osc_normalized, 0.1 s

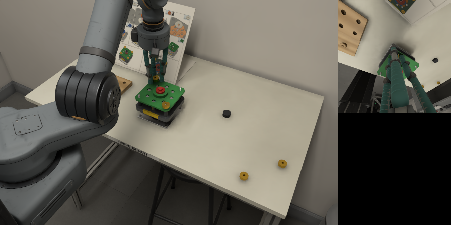R 604 21 108, 0 0 -100, 97 -23 0, 31. Base. Camera -147 -461 781, 63 36 -69, 49 -87 0

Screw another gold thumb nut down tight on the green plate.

[0.000, 0.000, 0.000, 0.000, 0.000, 0.348, 0.52, 0.000, 0.000, 0.000]
